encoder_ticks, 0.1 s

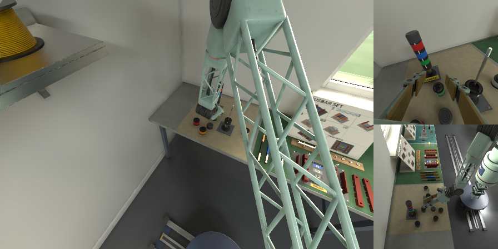R joints -38 55 116 42 -44 16, 827 429 144, 78 3 -63, -23 -92 -32, 68. Torso joints 230. Camera 47 247 873, 56 31 -77, 48 -87 0
1613,2672,3363,2523,1551,2232,68,230

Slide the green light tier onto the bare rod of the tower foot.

1587,2713,3362,2551,1480,2088,68,230
